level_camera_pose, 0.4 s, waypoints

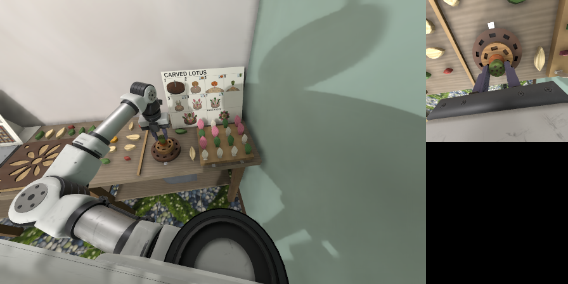R -238 483 445, -1 100 0, 98 1 18, 32. Base. Camera 1387, 0 76 65, 100 0 0
R440621361499600500598501518032 B500500500

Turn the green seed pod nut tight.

R441621361500600500597500477024
